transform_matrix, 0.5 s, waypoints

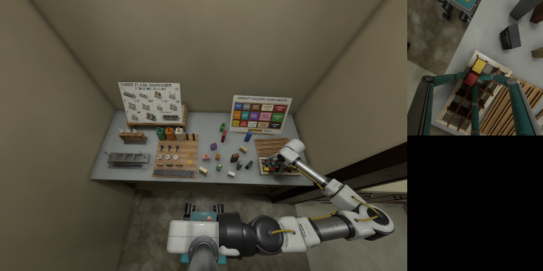R 405 -460 77, -2 1 -100, 100 0 -2, 36, tips 0 -34 200, 18 10 200, -17 10 200. Base. Camera 52 -10 1101, 50 2 -87, 3 -100 -1
matrix: 0.000 1.000 -0.023 0.405 1.000 0.001 0.008 -0.460 0.008 -0.023 -1.000 0.077; gripper: 0.036; thumb: 0.000 -0.034 0.200; index: 0.018 0.010 0.200; middle: -0.017 0.010 0.200
base: 0.000 0.000 0.000

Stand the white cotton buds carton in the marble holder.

matrix: 0.120 0.993 -0.018 0.393 0.993 -0.120 0.003 -0.366 0.001 -0.018 -1.000 0.151; thumb: 0.000 -0.034 0.199
